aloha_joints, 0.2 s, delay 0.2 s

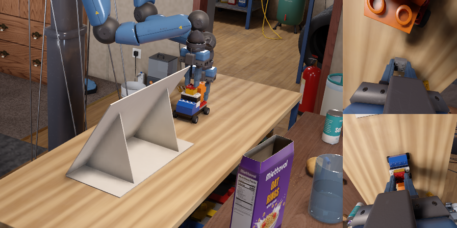R joints -24 13 94 0 -108 114, 472 -38 998, -1 0 -100, -100 -1 1, 25. L joints -12 1 87 0 -89 -68, 435 140 879, 0 0 -100, -99 -17 0, 31. Torso joints 843. Base. Camera 1268 -1771 1687, -41 82 -39, 88 47 7
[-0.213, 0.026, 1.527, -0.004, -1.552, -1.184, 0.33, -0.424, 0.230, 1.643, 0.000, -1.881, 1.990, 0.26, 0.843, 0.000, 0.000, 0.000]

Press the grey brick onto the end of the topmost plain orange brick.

[-0.212, 0.033, 1.516, -0.004, -1.550, -1.186, 0.00, -0.420, 0.220, 1.600, -0.001, -1.828, 1.986, 0.00, 0.842, 0.000, 0.000, 0.000]
